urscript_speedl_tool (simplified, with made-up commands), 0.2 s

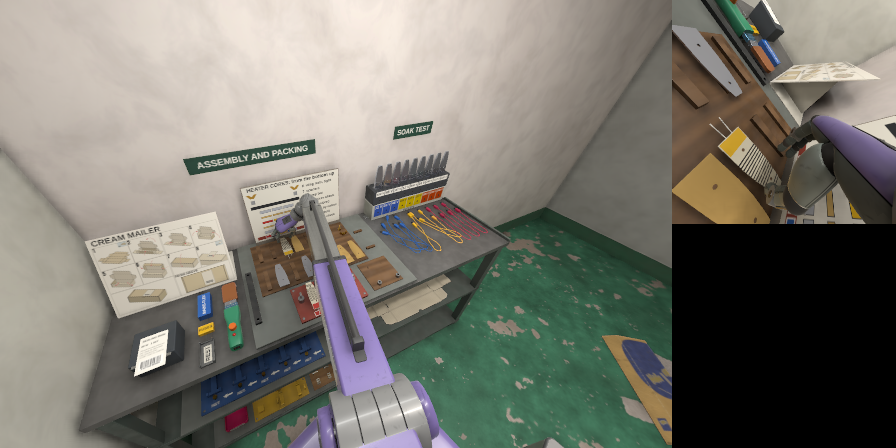R -247 749 834, -18 96 22, -90 -7 -44, 45, tips 15 17 122, 24 78 123, 6 77 123, -9 31 78, -18 32 70. Base. Camera 1618, 0 62 78, 100 0 0

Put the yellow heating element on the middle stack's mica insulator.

speedl(in_tool([-0.039, 0.019, 0.042, 0.00, 0.00, 0.00]), a=5)
rq_move(131)
set_thumb([0.000, 0.000, 0.000])
set_index([0.000, 0.000, 0.000])
set_middle([0.000, 0.000, 0.000])
set_ring([0.000, 0.000, 0.000])
set_little([0.000, 0.000, 0.000])
set_base([0.000, 0.000, 0.00])
